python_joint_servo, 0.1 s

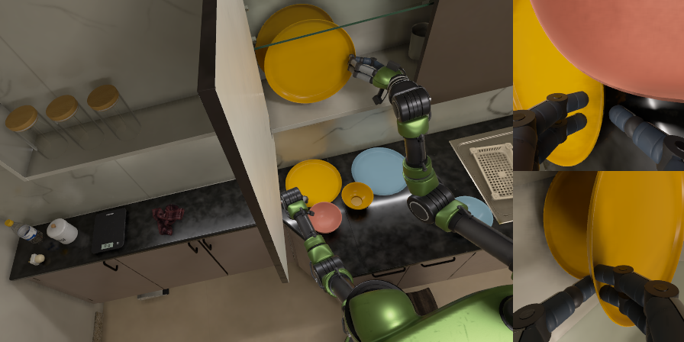R joints -27 66 94 -28 -82 -65, 761 93 762, 79 61 4, -59 75 31, 0, tips 0 -9 145, 12 4 145, -12 7 146. L joints 13 29 62 -2 -92 -46, 700 307 26, 52 -33 -78, -66 43 -62, 20, tips 0 19 145, 12 -18 146, -12 -18 147. Torso joints 702. Base. Camera -32 356 1474, 56 8 -83, -12 -98 -18
right.servo_j([-0.466, 1.153, 1.642, -0.480, -1.426, -1.136])
right.gripper.move(0.000)
right.move_thumb(0.000, -0.009, 0.145)
right.move_index(0.012, 0.004, 0.145)
right.move_middle(-0.012, 0.007, 0.146)
left.servo_j([0.231, 0.513, 1.083, -0.026, -1.608, -0.806])
left.gripper.move(0.020)
left.move_thumb(0.000, 0.019, 0.145)
left.move_index(0.012, -0.018, 0.146)
left.move_middle(-0.012, -0.018, 0.147)
torso.move(0.702)
base.move(0.000, 0.000, 0.000)

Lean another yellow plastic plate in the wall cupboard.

right.servo_j([-0.438, 1.205, 1.469, -0.464, -1.310, -1.082])
right.move_thumb(0.000, 0.011, 0.135)
right.move_index(0.012, -0.012, 0.137)
right.move_middle(-0.012, -0.019, 0.129)
left.servo_j([0.230, 0.514, 1.082, -0.026, -1.606, -0.806])
